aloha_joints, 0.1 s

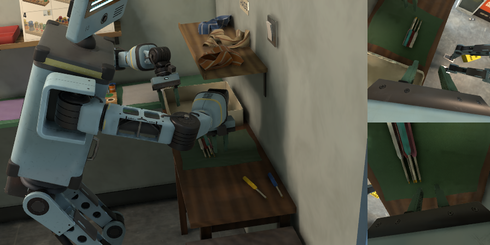R joints 95 9 -84 73 -109 87 -31, 534 -11 48, 1 0 -100, 100 9 1, 30. L joints 55 62 -34 133 -95 79 -24, 377 209 152, 9 -48 -87, -99 -17 -1, 51. Torso joints 432. Base. Camera 254 -1623 994, 8 89 -45, 99 -13 -8
[0.966, 1.088, -0.588, 2.318, -1.663, 1.381, -0.423, 0.46, 1.656, 0.154, -1.470, 1.278, -1.904, 1.518, -0.543, 0.27, 0.432, 0.000, 0.000, 0.000]

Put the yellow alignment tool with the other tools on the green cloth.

[0.966, 1.087, -0.589, 2.318, -1.664, 1.382, -0.422, 0.46, 1.661, 0.263, -1.464, 1.317, -1.887, 1.506, -0.647, 0.31, 0.432, 0.000, 0.000, 0.001]
